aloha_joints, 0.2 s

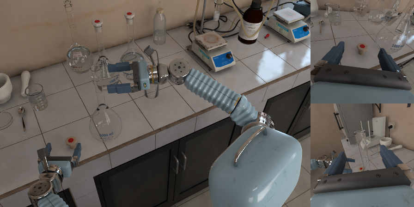R joints -22 21 14 67 45 39 117, 550 104 288, 39 92 -5, 92 -39 0, 94. L joints 6 -11 -14 111 61 41 84, 518 319 80, 85 -45 -28, -47 -88 0, 94. Torso joints 238. Camera -173 334 939, 61 -33 -72, -48 -88 0
[0.105, -0.195, -0.245, 1.936, 1.069, 0.720, 1.460, 1.00, -0.378, 0.359, 0.241, 1.169, 0.789, 0.673, 2.034, 1.00, 0.238]

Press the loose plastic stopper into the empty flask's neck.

[0.105, -0.195, -0.245, 1.936, 1.069, 0.721, 1.460, 1.00, -0.378, 0.359, 0.241, 1.169, 0.788, 0.673, 2.035, 1.00, 0.238]
